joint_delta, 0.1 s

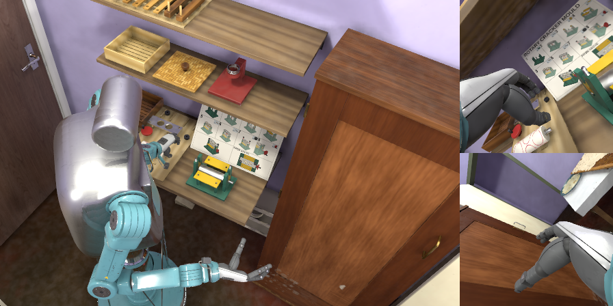R joints -26 4 24 132 40 -24 85, 395 -348 312, 86 48 14, 50 -81 -31, 96, tips 15 -12 123, 21 106 124, 4 106 125. L joints -25 30 -35 138 -55 -94 85, 265 290 155, 31 26 -91, -62 -67 -40, 49, tips 15 -15 124, 21 -79 125, 4 -79 125. Torso joints 486. Base. Camera 44 -839 1534, 26 58 -77, 95 -31 8

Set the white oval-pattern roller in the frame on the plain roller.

R500499500500499499500500 L415573553498537537568501t500500500i500500500m500500500 B500500500
